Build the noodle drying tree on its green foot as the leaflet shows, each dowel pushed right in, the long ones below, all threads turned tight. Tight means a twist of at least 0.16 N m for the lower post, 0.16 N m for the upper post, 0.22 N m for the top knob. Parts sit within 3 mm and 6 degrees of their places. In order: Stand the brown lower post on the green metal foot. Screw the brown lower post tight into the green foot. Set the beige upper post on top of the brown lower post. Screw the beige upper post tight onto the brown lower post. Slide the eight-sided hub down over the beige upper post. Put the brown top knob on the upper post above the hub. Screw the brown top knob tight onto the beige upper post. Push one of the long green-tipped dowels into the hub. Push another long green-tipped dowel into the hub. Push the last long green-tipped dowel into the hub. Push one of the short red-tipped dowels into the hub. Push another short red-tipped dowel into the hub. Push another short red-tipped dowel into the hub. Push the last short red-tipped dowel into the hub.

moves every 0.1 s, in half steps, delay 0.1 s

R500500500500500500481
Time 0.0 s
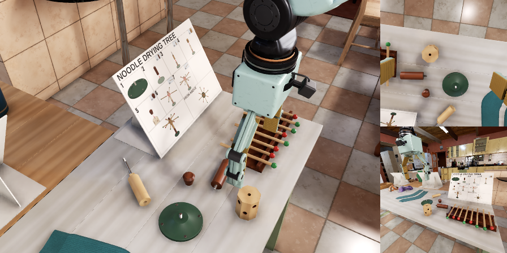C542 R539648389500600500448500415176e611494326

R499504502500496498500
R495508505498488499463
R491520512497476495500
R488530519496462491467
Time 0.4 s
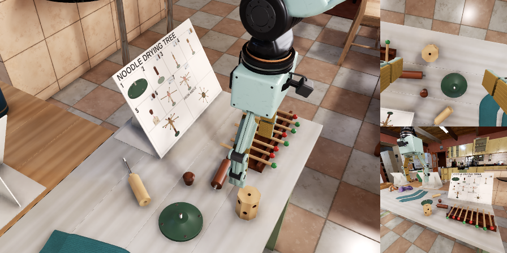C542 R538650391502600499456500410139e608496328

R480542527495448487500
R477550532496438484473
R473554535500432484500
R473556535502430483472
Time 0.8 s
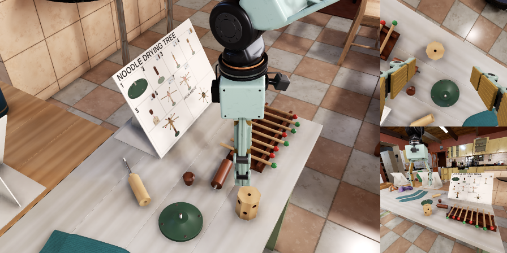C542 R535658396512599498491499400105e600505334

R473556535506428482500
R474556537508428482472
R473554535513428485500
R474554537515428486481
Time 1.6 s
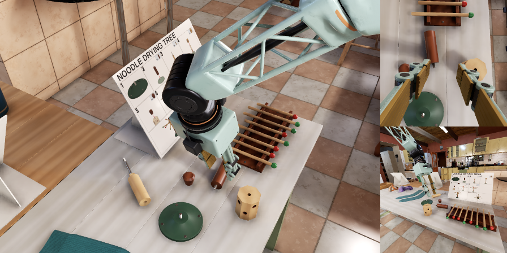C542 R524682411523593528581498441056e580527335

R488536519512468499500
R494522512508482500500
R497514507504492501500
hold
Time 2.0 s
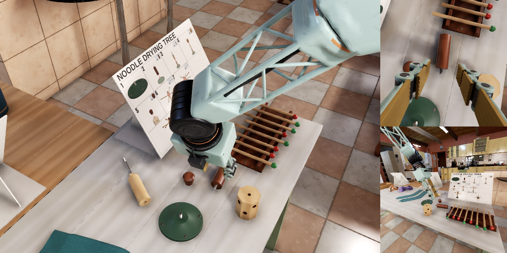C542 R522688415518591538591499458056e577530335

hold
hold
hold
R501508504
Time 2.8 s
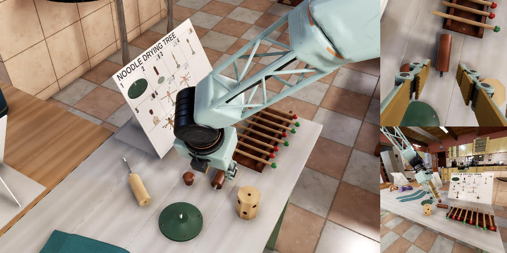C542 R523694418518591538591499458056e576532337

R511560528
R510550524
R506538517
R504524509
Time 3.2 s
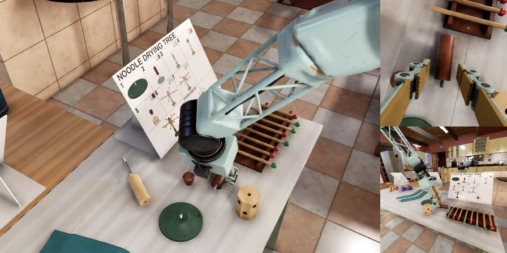C542 R525706423518591538591499458056e574541343

R503512505
hold
R500502500
hold
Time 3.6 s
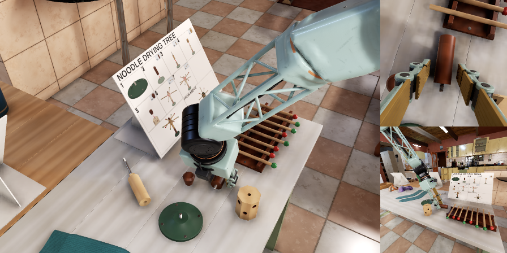C542 R526708424518591538591500459056e574544345

R500500500500500502463
R500500500
hold
hold
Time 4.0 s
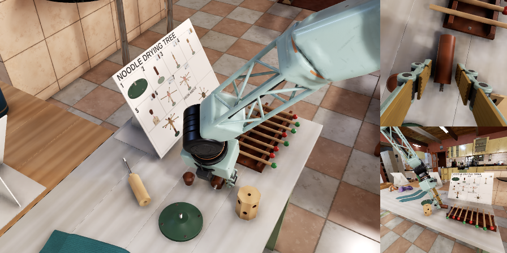C542 R526708424517591538591500459044e574543345

hold
hold
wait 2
R498490499498500500500
R497478497496500501500
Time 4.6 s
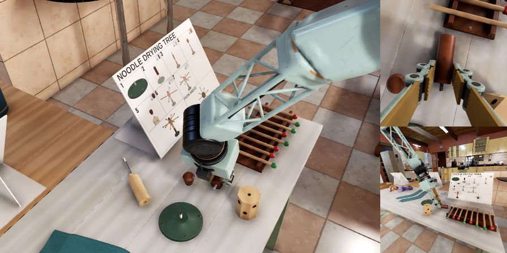C542 R526709424517591538591500459033e574543345

R494466491487500505500
R489464486478500509500
R483466479468500513500
R478472476461500517500
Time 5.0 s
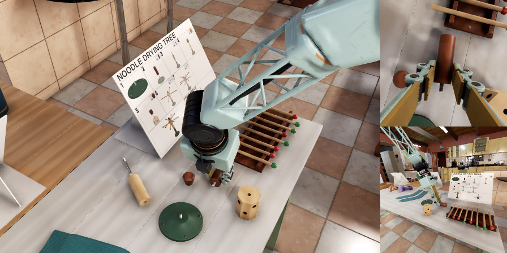C542 R524703422514594532591500459033e577539345

R476474475457500520500
R473476473454500523500
R470478470450500524500
R468478468447500527500
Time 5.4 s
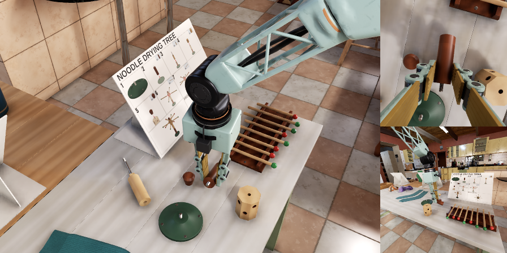C542 R519697416501600502591500459033e586538354

R468476466445500527500
R470476468445502527500
R470476468445502527500
R470476468445502527500
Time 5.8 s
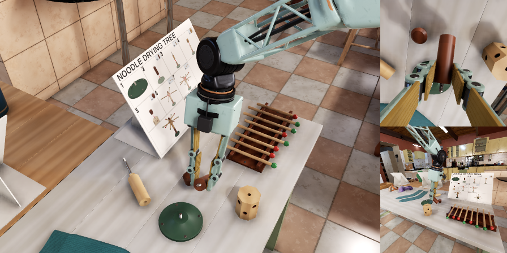C542 R513692410488595471591499458033e590544363

R468474466445500529500
R470476468445500527500
R472478467445502527500
R472482469445502527500
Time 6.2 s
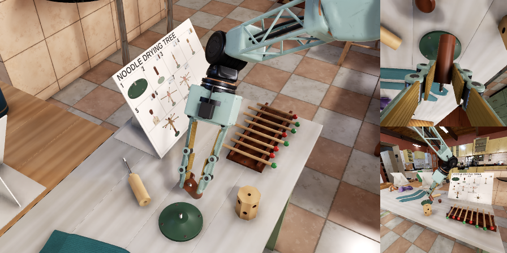C542 R507687403474576441591500459033e592560375

R475486473451502526500
R481496478459502520500
R488502484471502515500
R494510491481502508500
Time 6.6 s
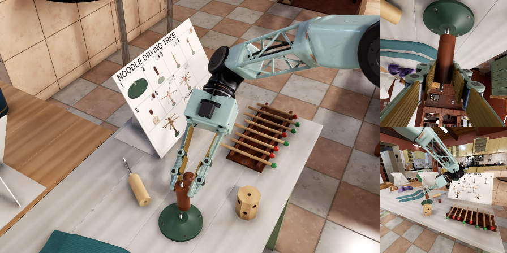C542 R501684397464548420591500458033e593583384

R497510497
hold
hold
hold
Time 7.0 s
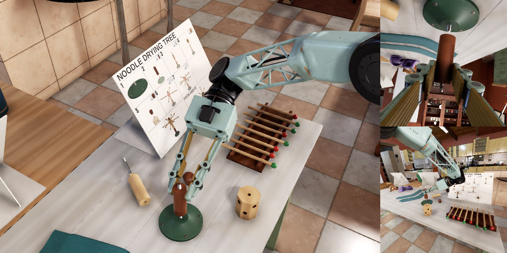C542 R500685396462542418591500458033e593587385

R502502500
R500504500
R500506500
R500510500
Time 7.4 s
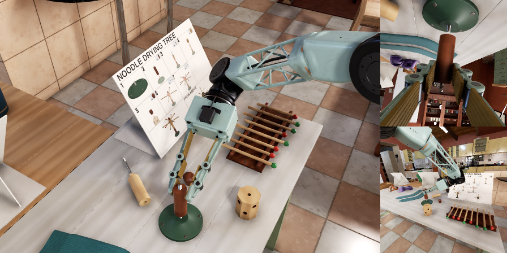C542 R500686396462542418591500458033e593587385

R500512500
R500512500
R500510500
R500510500500500502500
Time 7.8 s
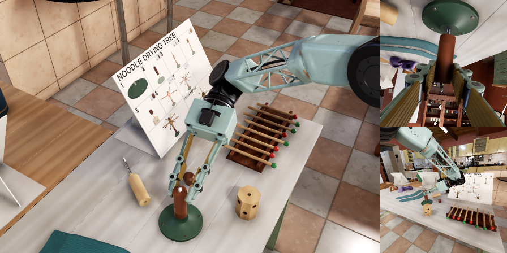C542 R500688396462542418591500458033e593589385

R500510500
R500512500
R500512500
R500512500
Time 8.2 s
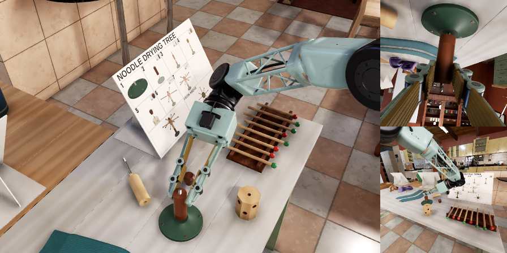C542 R500690396462542418591501458033e593591386

R500508500
hold
R500500500
hold
hold
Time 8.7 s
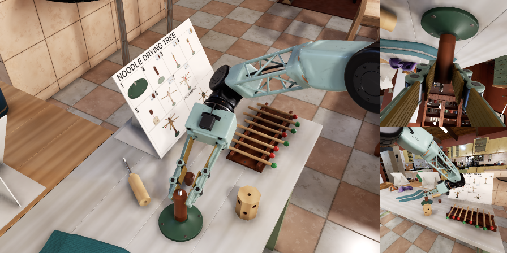C542 R500691396461542418591501458033e592592386

hold
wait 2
R500500500500500500519
hold
hold
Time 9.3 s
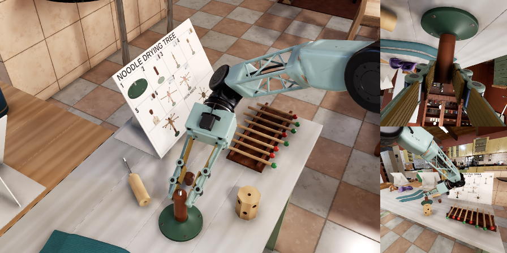C542 R500691396462542418591501458039e592592386

hold
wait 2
R500500498501500498500
R500500498507500496500
R497498497517500492500
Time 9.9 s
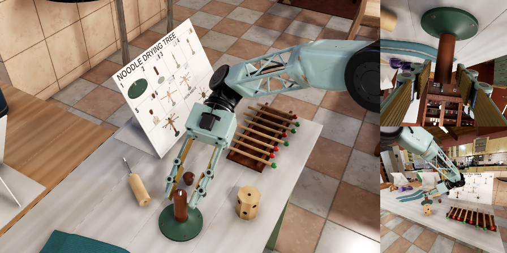C542 R500691396462542418591500458052e592592386

R499498496526500488500
R497496497537500483500
R499496496545500479500
R497494495550498476500
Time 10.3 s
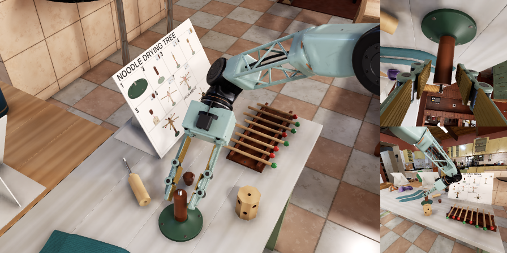C542 R500691395465560428590501457052e590572378

R496496493553498473500
R497496495555498473500
R499494494555500473500
R499494494553500473500
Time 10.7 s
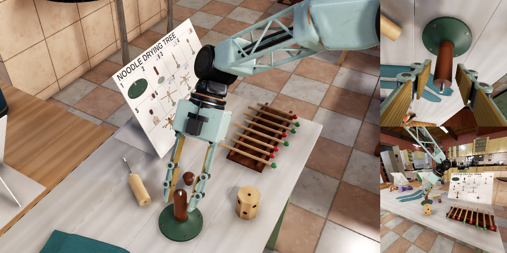C542 R499691394476583449591501458052e586554366

R496494493553498473500
R495494495552498476500
R495494495546500477500
R497494497537500481500
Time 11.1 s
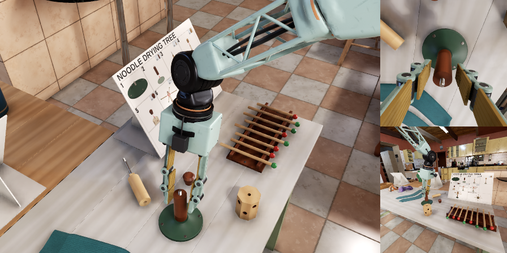C542 R499690393490598480591501458052e581538348

R497498497525498486500
R500498498517500492500
hold
hold
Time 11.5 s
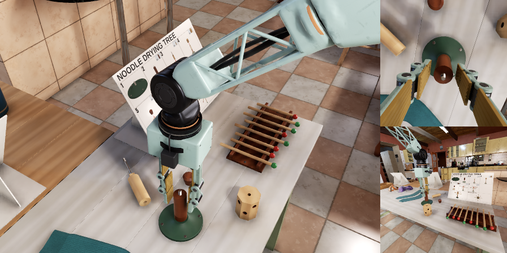C542 R499690392499600499591501458052e576533338

hold
hold
R500500500500498500467
R498502500
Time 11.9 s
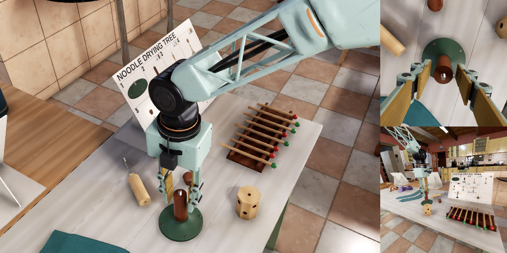C542 R499689392499600500591501458052e576533338

R498500500500500500500
hold
R500500500
hold
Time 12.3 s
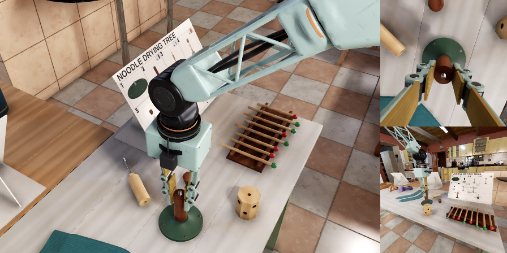C542 R499690392499600500591501458033e576534338

R500500500500518500500
R500500500500550498500
R500500500500574498500
R500500500500582500500
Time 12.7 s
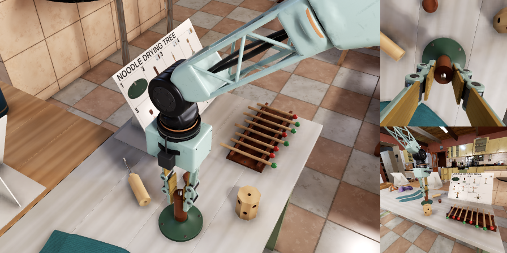C542 R499690392499600500583500444032e576534338

R500500500500582500500
R500500500498582500500
R500500500498582500500
R500500500498582500500
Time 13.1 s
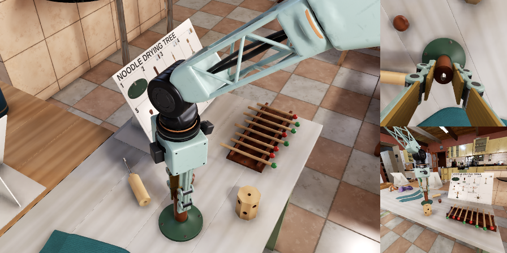C542 R499690392500600500536501407032e576534338

R500500500498582499500
R500500500498582500500
R500500500498582500500
R500500500498582500500
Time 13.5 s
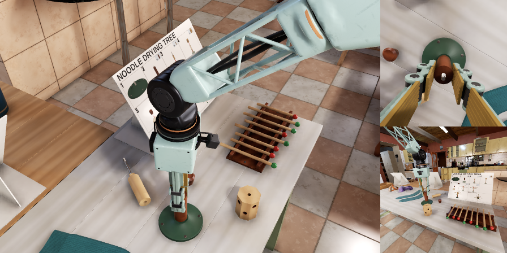C542 R499690393500600501469501405032e576534338

R500500498498582500500
R500500498498582500500
R500500498498582500500
R500500500498580500500
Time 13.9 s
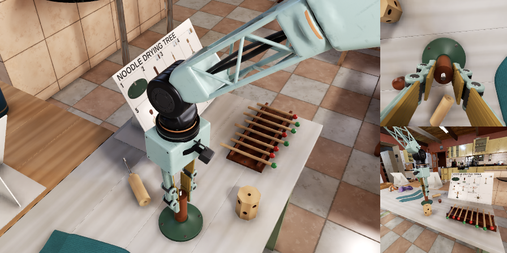C542 R499690393500600501425501434032e575534338

R500500500499580502500
R500500498499582502500
R500500498499582502500
R500500498499582502500
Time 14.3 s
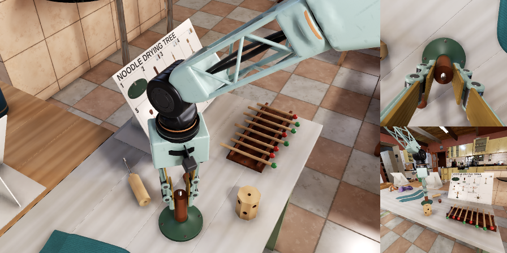C542 R499690393500600501401500488032e575534338

R500500498499582502500
R500500498499582502500
R500500498499582502500
R498500499500582502500
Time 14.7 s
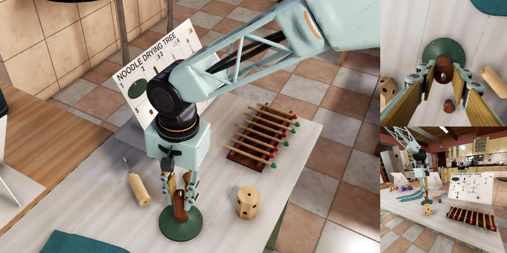C542 R499690393500600500412500547032e575534338

R498500499500580502500
R498500499500582502500
R498500499500582502500
R498500499500582502500
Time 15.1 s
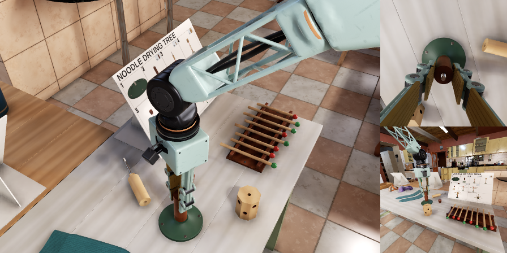C542 R499690393500600500454500589032e575534338

R498500499500582502500
R498500499500582502500
R498500499500580502512
R498500499500556502500
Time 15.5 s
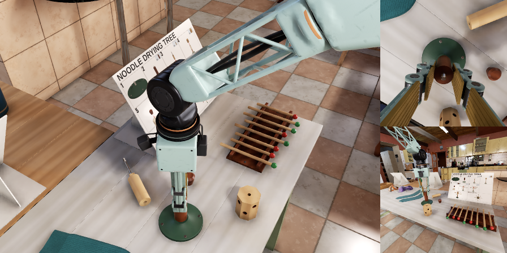C542 R499690392500600500513500599032e575534338

R498500500500526502500
hold
R500500500500498500500
R500500500500474500500
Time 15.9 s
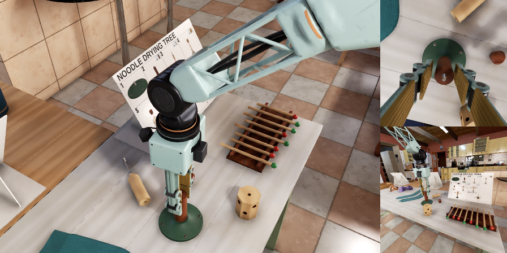C542 R498690392500600500539500592045e576534338

R500500500500442500500
R500500500500422500500
R500500500500416500500
R500500500500418500500
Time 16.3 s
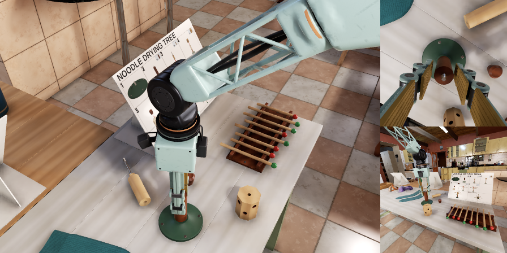C542 R499690392500600500504500600045e576534338

R500500500500418500500
R500500500500418500500
R500500500500418500500
R500500500500418500500
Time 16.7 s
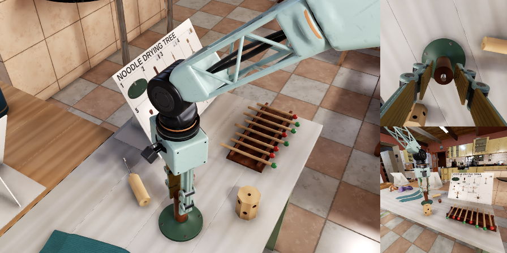C542 R499690392500600500446500584045e575534338

R500500500500418500500
R500500500500418500500
R500500500500416500500
R500500500500416500500
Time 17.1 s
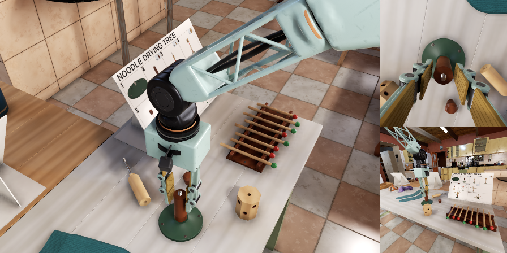C542 R499690392500600500408500538045e575534338

R500500500500418500500
R500500500500418502500
R500500500500418502500
R500500500500418500500
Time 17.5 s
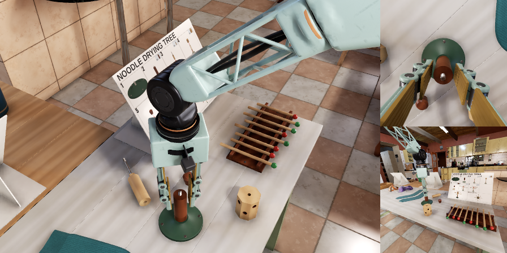C542 R498690392500600500403500477045e576534338

R500500500500418500500
R500500500500418500500
R500500500502418500500
R500500500502418500500
